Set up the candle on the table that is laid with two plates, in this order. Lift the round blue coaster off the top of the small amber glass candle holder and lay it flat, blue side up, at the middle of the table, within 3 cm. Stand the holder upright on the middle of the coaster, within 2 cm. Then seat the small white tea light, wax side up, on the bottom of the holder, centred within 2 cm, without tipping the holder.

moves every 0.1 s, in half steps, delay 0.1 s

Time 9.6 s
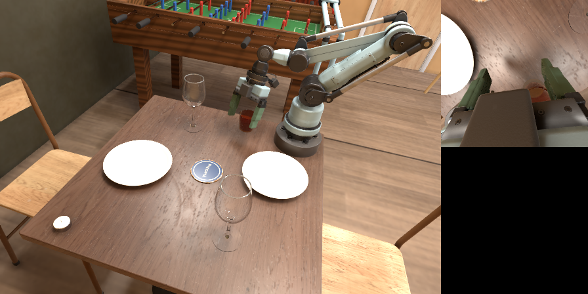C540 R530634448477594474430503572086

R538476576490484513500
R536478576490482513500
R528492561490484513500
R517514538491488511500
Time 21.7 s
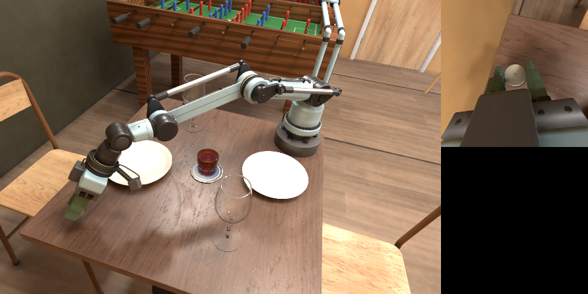C540 R425644356450581470481523595036

R542502515492524467500
R544502514491524465500
R544502514491524465500
R544500514491524465500
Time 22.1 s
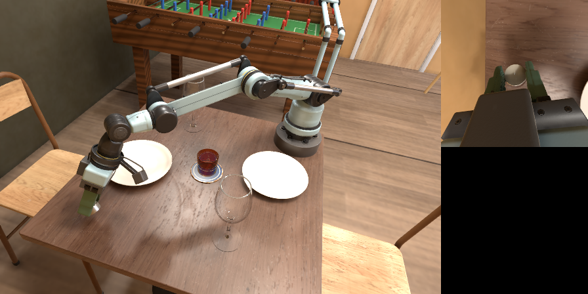C540 R433644360465590473503530595036

R544500514491526465500
R546498514491524465500
R546498514489524465500
R544500514490524467500
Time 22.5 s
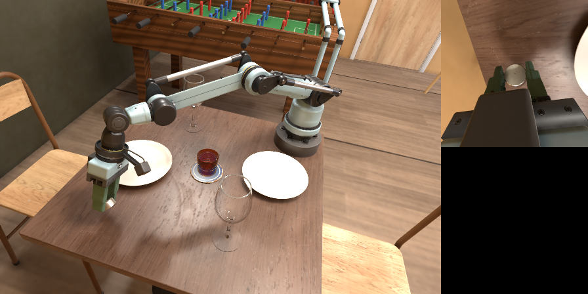C540 R442644363482594472526532591036

R544500514492524467500
R544498512491524465500
R544498512491524465500
R544496512491524465500
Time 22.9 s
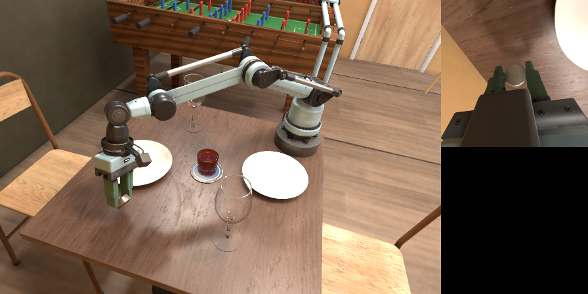C540 R450644365499595468547529583036

R544498512491524465500
R542498513491524465500
R540498511492524467500
R539498509492524467500
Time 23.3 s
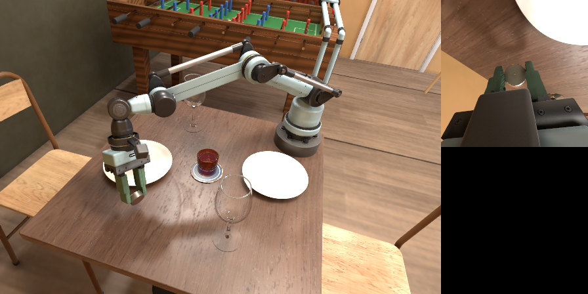C540 R459644368515591462566519573036

R536500510489524465500
R533504508489524465500
R525516505492522469500
R519526504495518474500
